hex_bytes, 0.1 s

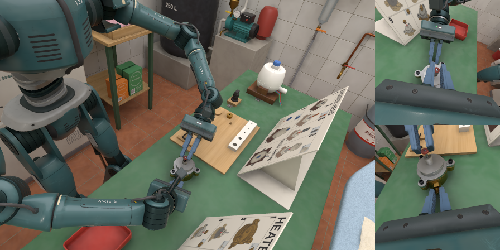R 43 634 398, 27 60 75, 94 0 -34, 11. L 63 561 461, -35 56 -75, -91 0 42, 13. Base. Camera 652, 8 68 73, 99 -12 0

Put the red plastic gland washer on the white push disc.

800800800800800800FFF800800800800800800EBD800800800
